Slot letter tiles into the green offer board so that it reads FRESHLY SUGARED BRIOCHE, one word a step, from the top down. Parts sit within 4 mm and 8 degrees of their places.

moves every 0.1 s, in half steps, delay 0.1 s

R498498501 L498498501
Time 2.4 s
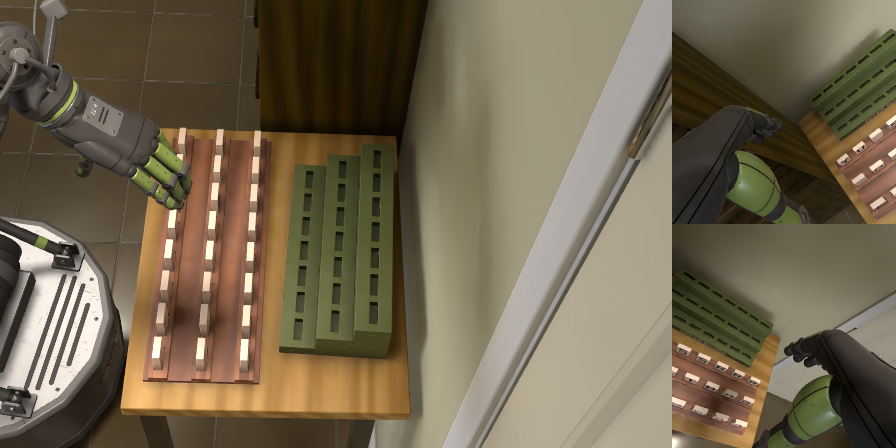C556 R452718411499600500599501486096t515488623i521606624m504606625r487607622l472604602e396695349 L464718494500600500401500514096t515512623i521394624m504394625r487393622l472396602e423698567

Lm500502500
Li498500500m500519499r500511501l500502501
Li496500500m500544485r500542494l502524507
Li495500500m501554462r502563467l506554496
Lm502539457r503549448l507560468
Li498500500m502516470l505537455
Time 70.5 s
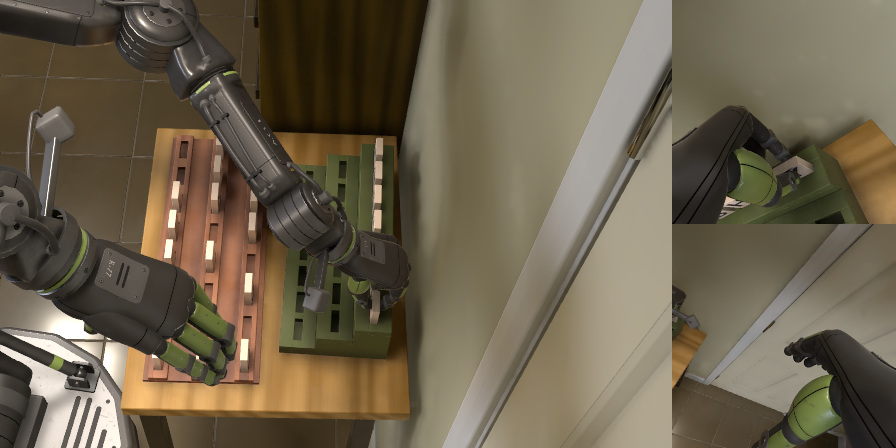C556 R470685344499600500599501487096t515488623i521606624m504606625r487607622l472604602e414662282 L529776402503600501400503499000t515465624i517444626m506456564r490458556l478459551e455703458

Lt501497499i500503499m500500499l500499500
Lt500501500i500499500m500501500r500501500l500501500
Lt500503500i500497500m500501501r500501500l500501500
Lt500504500i500496500
hold
Lt500501500i499496500m500500502r500501502l501500501
Lt500499500r500501504l501501503
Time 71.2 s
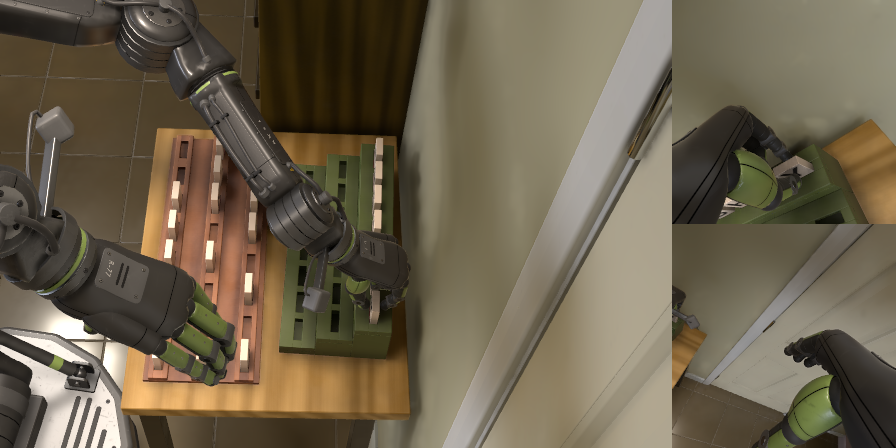C556 R470685344499600500599501487096t515488623i521606624m504606625r487607622l472604602e414662282 L529776402503600501400503499006t515469624i517440626m506456564r490459556l478459551e455703458

L497496501i499499500m500501506r500499505l501503504
L497484501m500500504r500500506l500501505
L497468503t499504500i499496500m500500503e506480507
L485460515t500504500m500500502r500501503l500499503
L467458531m500500502r500500502
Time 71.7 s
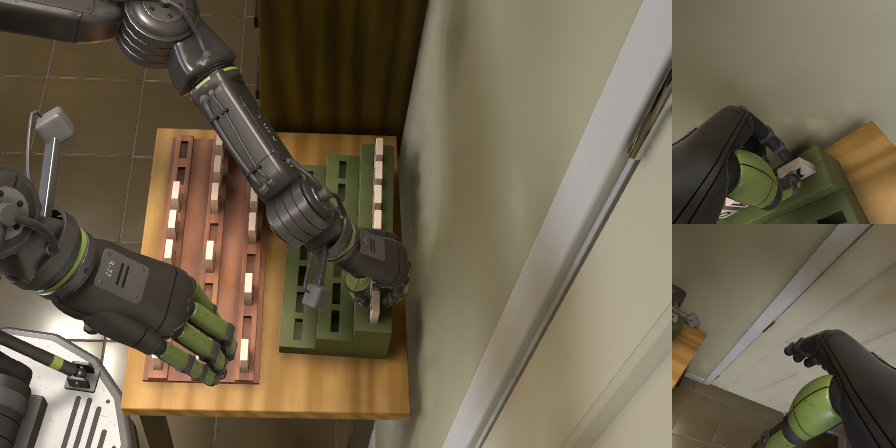C556 R470685344499600500599501487096t515488623i521606624m504606625r487607622l472604602e414662282 L529772403504600501400504499009t515470624i515436626m506456570r490460564l478461557e455699461

L448472550m500500502
L435488561499500502500t500501500m500500502r500500501l501500501
L428502567m500500502e473494584
L428508567498502504500m500500502e470490579
L428516565m500500502
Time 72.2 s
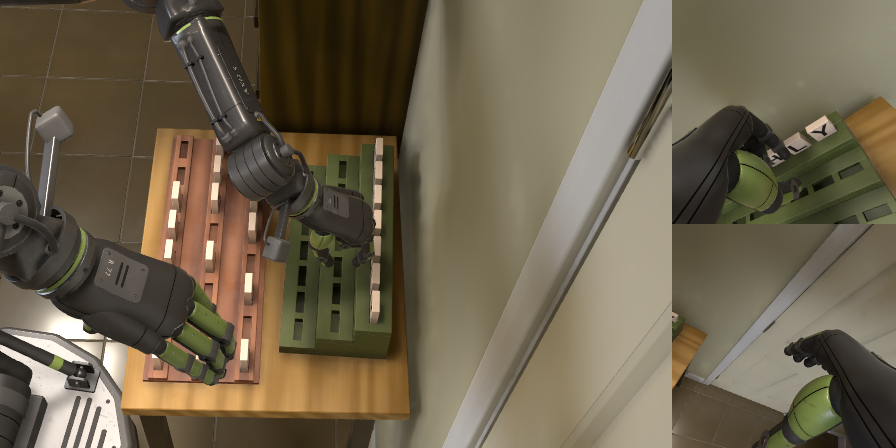C556 R470685344499600500599501487096t515488623i521606624m504606625r487607622l472604602e414662282 L513768418503600501400503499012t515473624i515434626m506457573r490460566l479460559e449696484

L431520564
L431524564
L432528562499502502500
L433536560498502504500
L436540557e459502545
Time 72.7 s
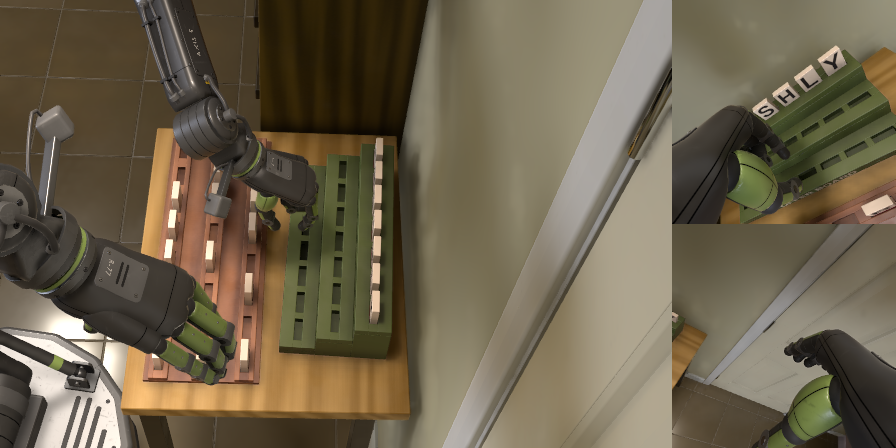C556 R470685344499600500599501487096t515488623i521606624m504606625r487607622l472604602e414662282 L495775435502600500400502500012t515473624i515434626m506457574r490460566l479460559e436698502

L449542548e466506533
L461542535
L475538522
L486530512
L495516502
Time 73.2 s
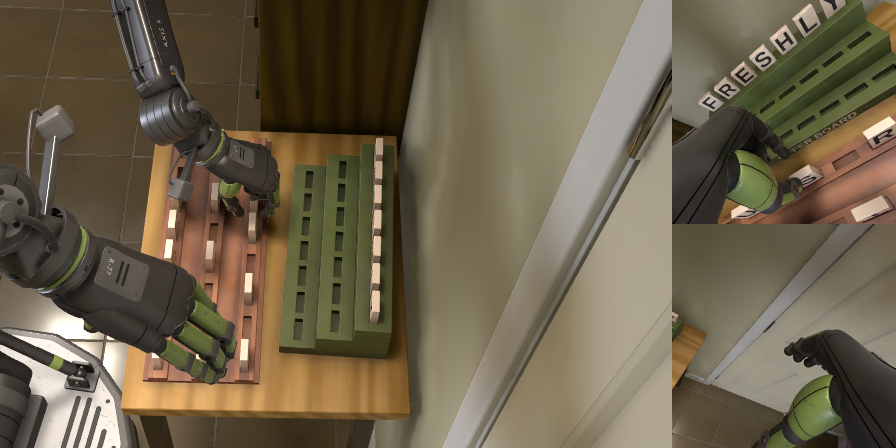C556 R470685344499600500599501487096t515488623i521606624m504606625r487607622l472604602e414662282 L484786446501600500400501500012t515473624i515434626m506457574r490460566l479460559e430701508

hold
hold
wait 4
L499498497
hold
hold
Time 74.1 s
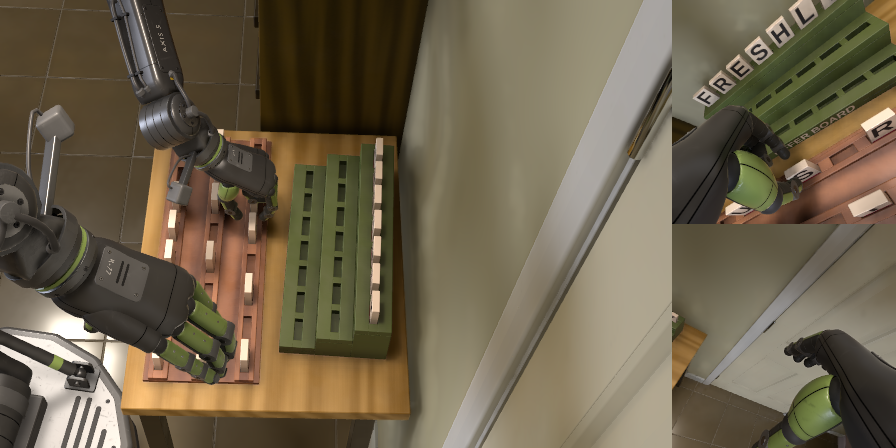C556 R470685344499600500599501487096t515488623i521606624m504606625r487607622l472604602e414662282 L484788445501600500400501500012t515473624i515434626m506457574r490460566l479460559e430702507

hold
L499506502502502501500
L501514503t500499500i500503499
L501520503t500498500i500502499
L499524502t500495500i501506500
L498520499t500495500i500504500
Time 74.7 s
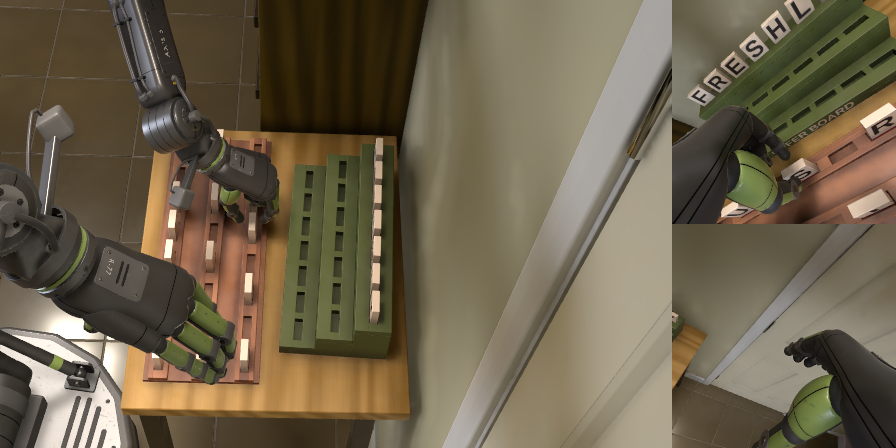C556 R470685344499600500599501487096t515488623i521606624m504606625r487607622l472604602e414662282 L484792446500600501400500501010t515471624i515436625m506457574r490460566l479460559e430704506

L498512499t500496500i500505500
Lt500496500i501505500
Lt500496500i501505500
Lt500496500i501505500
L498496499t500498499i500503499
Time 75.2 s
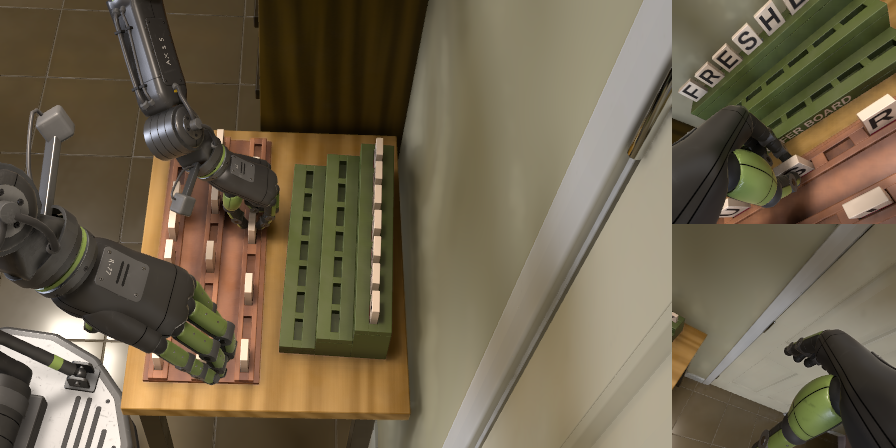C556 R470685344499600500599501487096t515488623i521606624m504606625r487607622l472604602e414662282 L484794446500600501400500501001t515465625i516442626m506457574r490460566l479460559e431705505

L498486499t500494498i500507498m500500498r500500499l500500499
L500470500t501490496i502510496m500500497r500500497l500500497
L508450506m500500497e502468512
L520438515t501489497i502510496m500500497r500500497l501500498
L541438531m500500497r500500497l501499498
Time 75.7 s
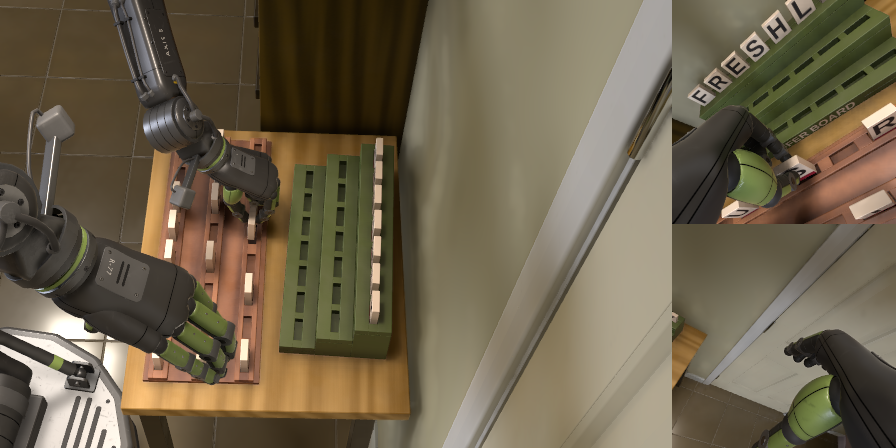C556 R470685344499600500599501487096t515488623i521606624m504606625r487607622l472604602e414662282 L486786447501600501400501501000t515464624i517444625m506457571r490460563l479460557e430699508

L560444543m500500497l501499498
L573456553499500497500m500500497r500500497l500500498
L577470555t501490497m500500497l500500498
L578482557500502496500m500500497r500499497l500500498e515484491
L578492556
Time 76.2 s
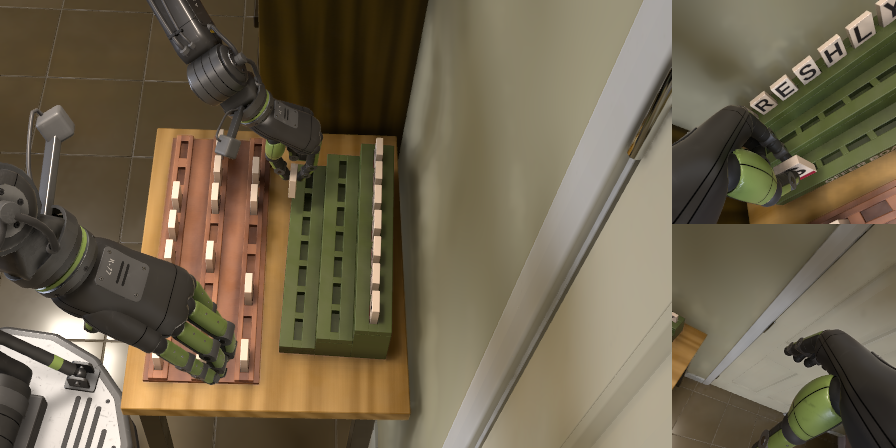C556 R470685344499600500599501487096t515488623i521606624m504606625r487607622l472604602e414662282 L504775460502600500400502501000t515464624i517444625m506456566r490460559l479460553e431692510

L566504550m500500497l500499498
L551514539501500498500m500499498r499499499
L533520525
L517522512
L505514504m500499499r500499499
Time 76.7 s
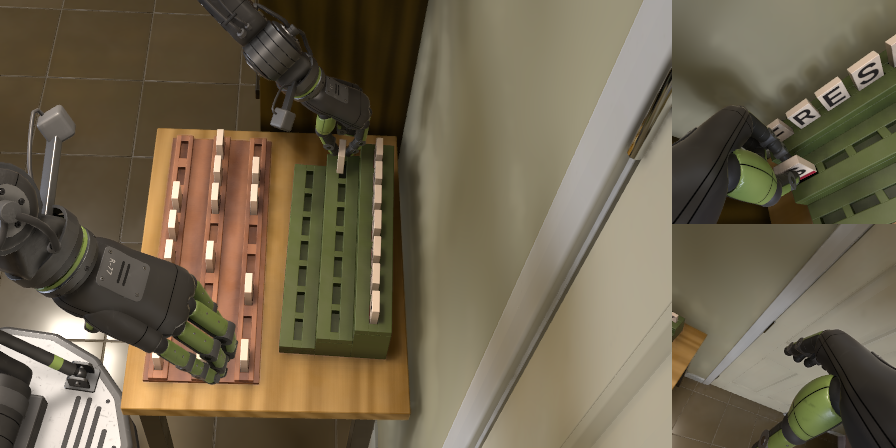C556 R470685344499600500599501487096t515488623i521606624m504606625r487607622l472604602e414662282 L519779471503600500400503502000t515464624i517444625m507456563r490459557l478459551e435693505

hold
hold
hold
L497498501
L497500501499496497500
L495502502498494499500
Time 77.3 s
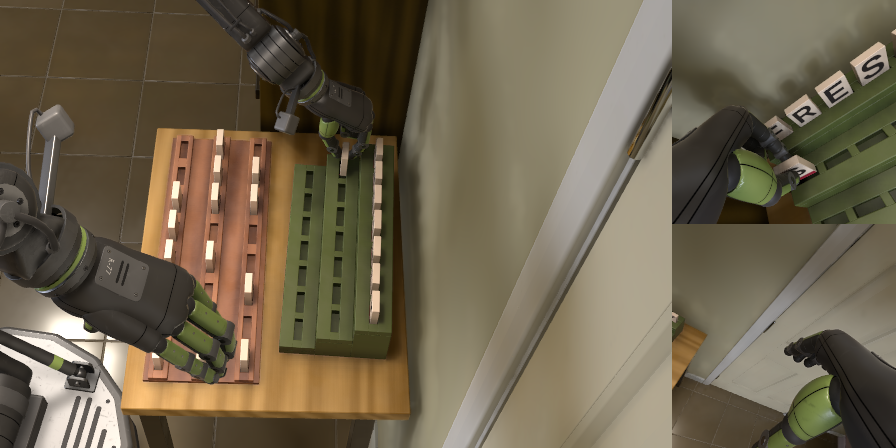C556 R470685344499600500599501487096t515488623i521606624m504606625r487607622l472604602e414662282 L520780471504600500400504502000t515464624i517444625m507455563r490458556l478459551e435694505

L495506502
L497508501
L497508497
L499508497
L498508499
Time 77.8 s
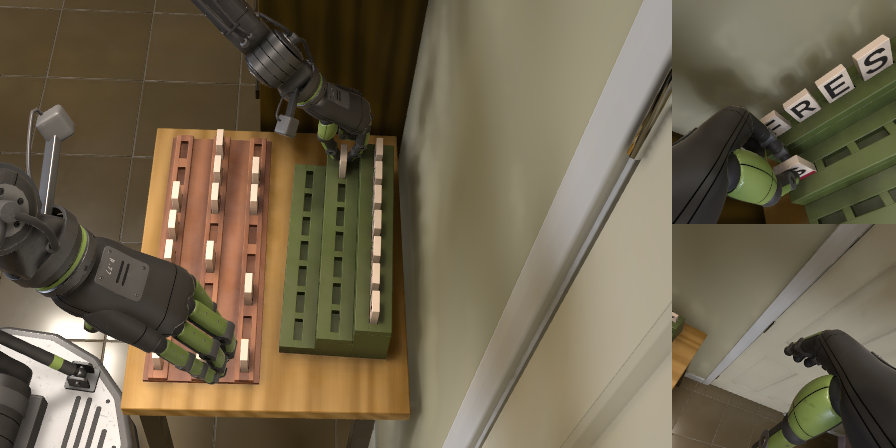C556 R470685344499600500599501487096t515488623i521606624m504606625r487607622l472604602e414662282 L519783471504600500400504500000t515464624i517444625m507455563r490458556l478459551e435696504

L497506501
L496502498t502490497r500499499
hold
hold
hold
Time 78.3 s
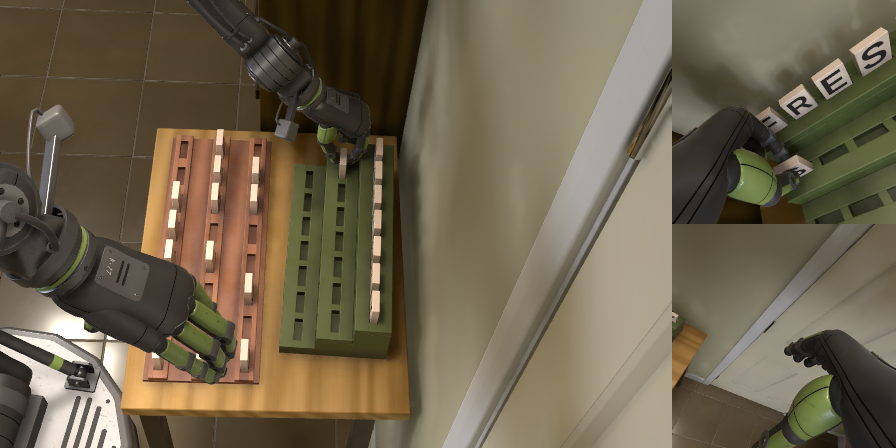C556 R470685344499600500599501487096t515488623i521606624m504606625r487607622l472604602e414662282 L519784471504600500400504500000t516464624i517444625m507455563r490457556l478459551e435697504

Lt501494498i500506498
Lt500499500i500501500
Lt500502500i500498500
Lt500504500i500496500
hold
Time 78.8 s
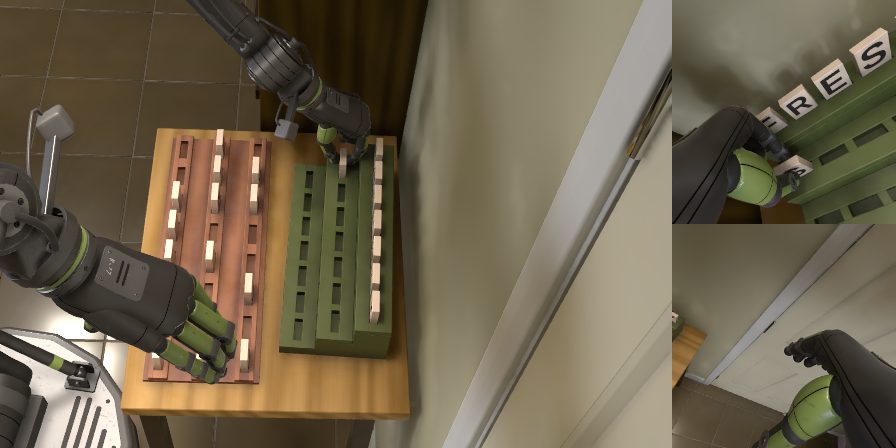C556 R470685344499600500599501487096t515488623i521606624m504606625r487607622l472604602e414662282 L519784471504600500400504500004t515467624i516441626m507455563r490457556l478459551e435697504

Lt500501500m500500501r500501501l500500501
Lm500501504r500502504l500500502
Li500498500m500502503
L498492499m500500502r500500502
L498478499i499498500m500500501l500501501
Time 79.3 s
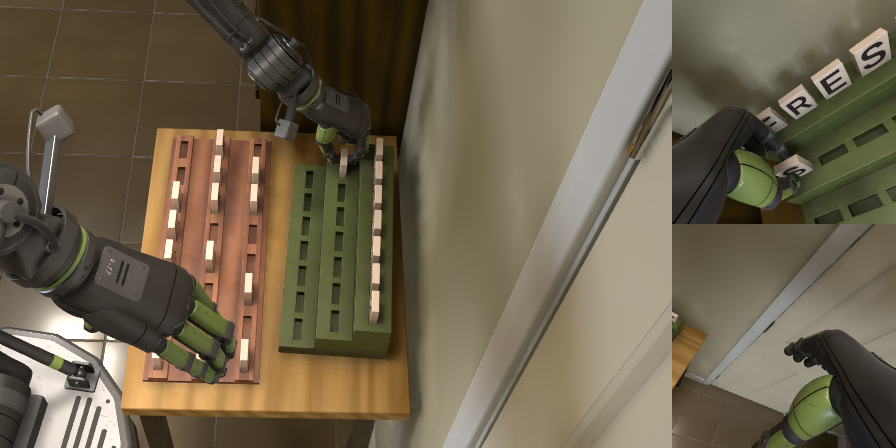C556 R470685344499600500599501487096t515488623i521606624m504606625r487607622l472604602e414662282 L519784471504600500400504500005t515468624i516439625m507456566r490459559l478459553e435696504

L489464500t500505500i499495500m500500502r500500502l501502503
L467454501l500501503e482470527
L444456500m500500502l500500503
L419476502501502503500m500500502r500500502l500500503
L403502502m500500502l500500502
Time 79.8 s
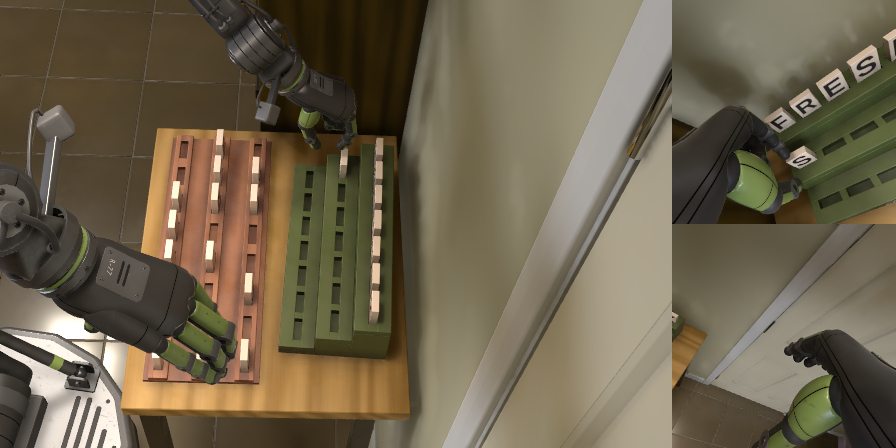C556 R470685344499600500599501487096t515488623i521606624m504606625r487607622l472604602e414662282 L508775472503600500400503500012t515472624i515434625m507456569r490459562l478460557e427690513

L401522503m500500502r500500502
L410532503498500504500m500500502r500500502l501500501
L426540501500502504500m500500502r500500502
L448540499m499500502
L470534500m499500502r500501501l500501501
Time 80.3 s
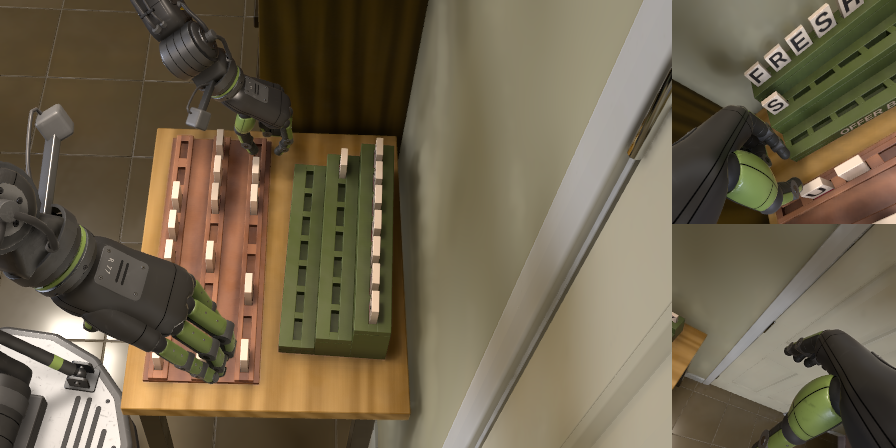C556 R470685344499600500599501487096t515488623i521606624m504606625r487607622l472604602e414662282 L486784473501600500400501501013t515473624i515434625m506456572r490459565l479460559e416693519

L484524497m500500502r500501501
L493512497m500500502
hold
hold
L499504502
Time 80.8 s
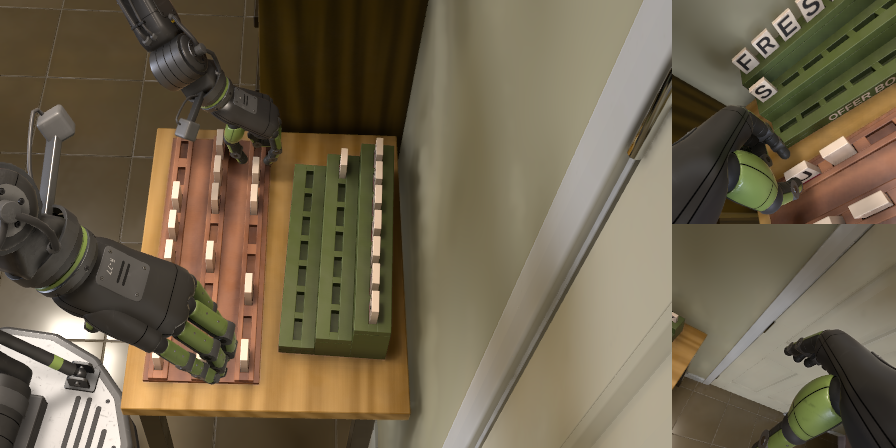C556 R470685344499600500599501487096t515488623i521606624m504606625r487607622l472604602e414662282 L485788473501600500400501501013t515473624i515433625m506456574r490460566l479461560e416695519

L499512502500498500500t500499500i500501500
L499520502t500495499i500505499m500500499r500500499l500500499e513508490
L498522499t500495500i500505500m500500501r500500501l501500500
L498518499t500496500i500504500m500500501r500500501
L498512499t500497500i500504500
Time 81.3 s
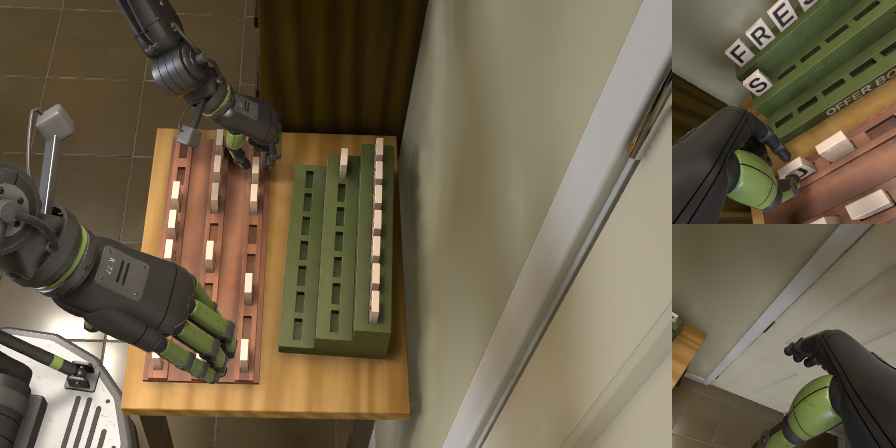C556 R470685344499600500599501487096t515488623i521606624m504606625r487607622l472604602e414662282 L485793473501600500400501500006t515468624i516438625m506457574r490460566l479461559e418697517

Lt500496500i501505500
hold
L498498499t499496500i500504500
L498496499t500499499i500502499
L498486499t501495498i501506498m500500498r500500498l500500499
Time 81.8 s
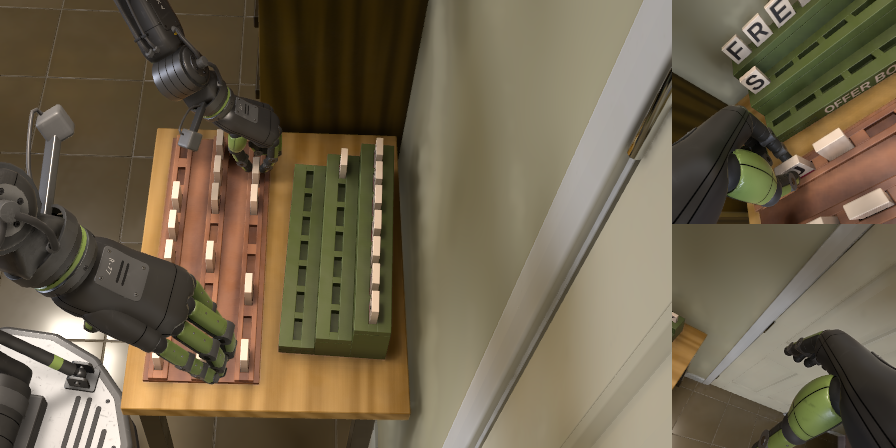C556 R470685344499600500599501487096t515488623i521606624m504606625r487607622l472604602e414662282 L485794473501600500400501500001t515465624i516442626m506456575r490460566l479461560e418697517

L501470498t501491497i501509497m500500497r500500497l500500497
L509450495m500500497
L522434490t501491497m500500497r500500497l501500497
L545428480i502509497m500500497r500500497
L566430474m500500497r500500497l501499498
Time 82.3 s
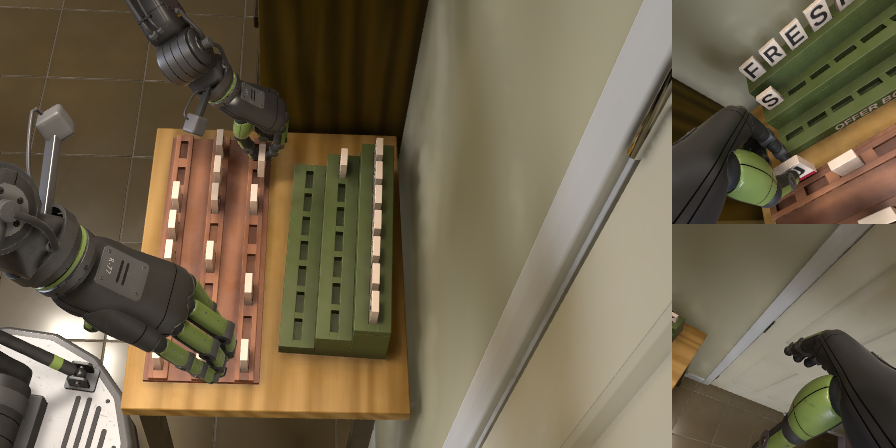C556 R470685345499600500599501487096t515488623i521606624m504606625r487607622l472604602e414662282 L490781471501600500400501500000t515464624i516443625m506456570r491460562l479461556e419692518

L581440469501500498500m500500497r500500497l500500498e552480470
L587452465
L591466465502500496500i501509497m500500497r500499497l500500498
L587484465
L563518475500498496500m500500497r499499498
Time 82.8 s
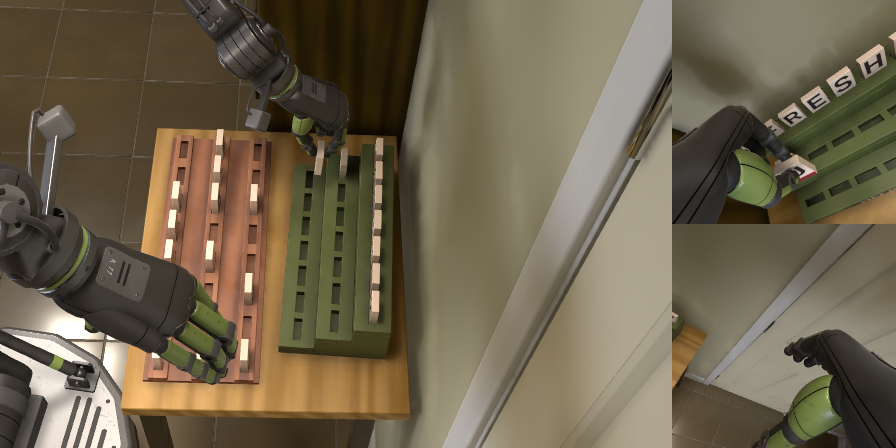C556 R470685344499600500599501487096t515488623i521606624m504606625r487607622l472604602e414662282 L514770462502600501400502500000t515464624i517443625m506456566r491459558l479461553e434690507

L537542485m500500497r499499499l500499499
L511548496
L500536500
L497518501m500499499r500499499l500499499
hold
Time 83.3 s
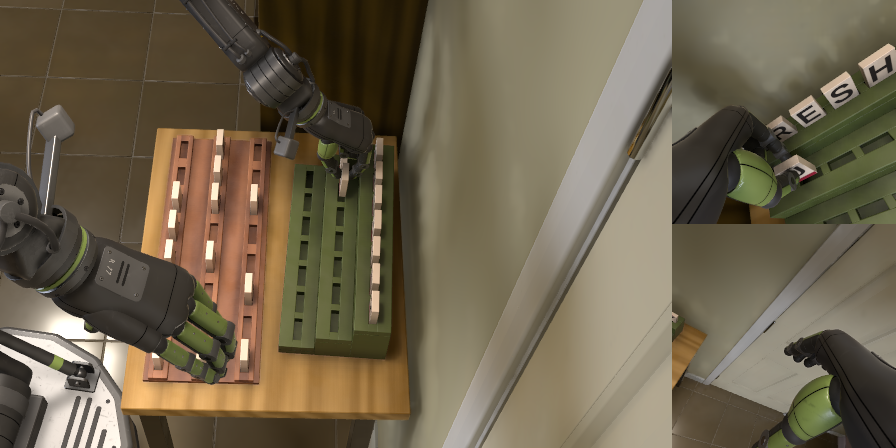C556 R470685344499600500599501487096t515488623i521606624m504606625r487607622l472604602e414662282 L519780460504600500400504500000t515464624i517443625m506456563r490458557l479459552e438696501

L498498499
hold
hold
L494500499500502496500
L492504499499504493500
L494506499
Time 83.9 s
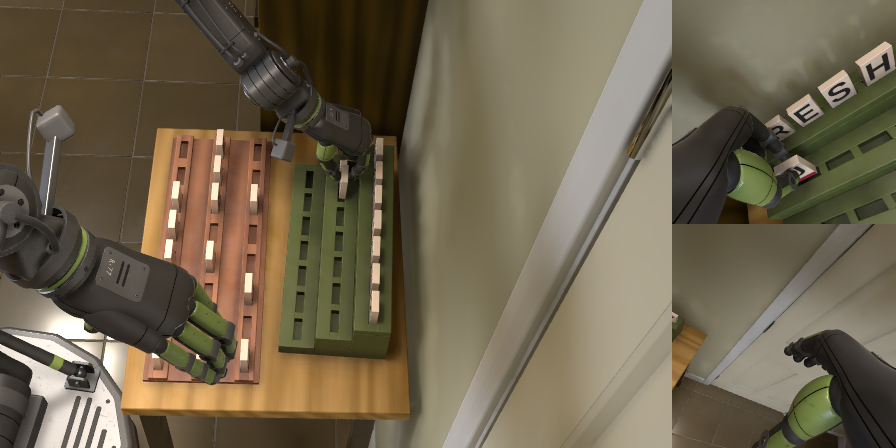C556 R470685344499600500599501487096t515488623i521606624m504606625r487607622l472604602e414662282 L519781460506600500400506501000t515464624i517443625m506455562r490458556l478459551e437697502

L496506498
L498508499498500499500
L498510499
L498510499e505502493
L498508499e508500492
